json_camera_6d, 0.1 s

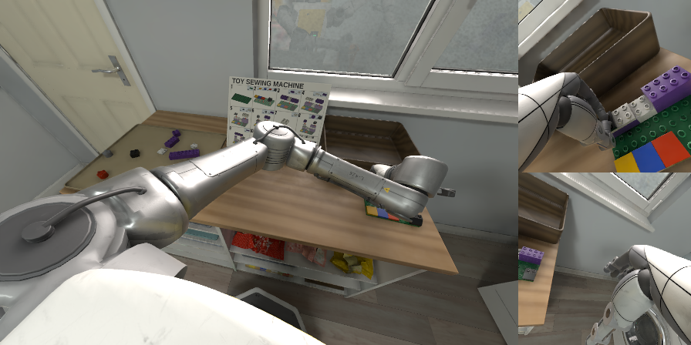R 595 112 284, 0 67 74, 63 -58 52, 104, tips 9 -10 133, 25 112 135, 7 113 135, -11 113 131. L 403 67 605, 1 67 75, -26 72 -64, 0, tips 19 -42 118, 20 -57 119, 7 -47 74, -11 -44 67. Base. Head 24 48. Camera 536, 0 -67 -74
{"right": {"position": [0.595, 0.112, 0.284], "rotation": [-0.779, -0.464, 0.422, 0.627, -0.581, 0.519], "gripper": 0.104, "thumb": [0.009, -0.010, 0.133], "index": [0.025, 0.112, 0.135], "middle": [0.007, 0.113, 0.135], "ring": [-0.011, 0.113, 0.131]}, "left": {"position": [0.403, 0.067, 0.605], "rotation": [0.966, 0.185, -0.181, -0.258, 0.722, -0.642], "gripper": 0.000, "thumb": [0.019, -0.042, 0.118], "index": [0.020, -0.057, 0.119], "middle": [0.007, -0.047, 0.074], "ring": [-0.011, -0.044, 0.067]}, "base": [0.000, 0.000, 0.000], "head": [0.418, 0.837]}

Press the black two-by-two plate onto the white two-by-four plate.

{"right": {"position": [0.596, 0.112, 0.286], "rotation": [-0.779, -0.464, 0.422, 0.627, -0.579, 0.521], "gripper": 0.104, "thumb": [0.009, -0.010, 0.133], "index": [0.025, 0.112, 0.135], "middle": [0.007, 0.113, 0.135], "ring": [-0.011, 0.113, 0.131]}, "left": {"position": [0.403, 0.070, 0.610], "rotation": [0.966, 0.191, -0.171, -0.257, 0.719, -0.646], "gripper": 0.000, "thumb": [0.018, -0.044, 0.120], "index": [0.019, -0.058, 0.121], "middle": [0.007, -0.047, 0.072], "ring": [-0.011, -0.044, 0.064]}, "base": [0.000, 0.000, 0.000], "head": [0.418, 0.837]}
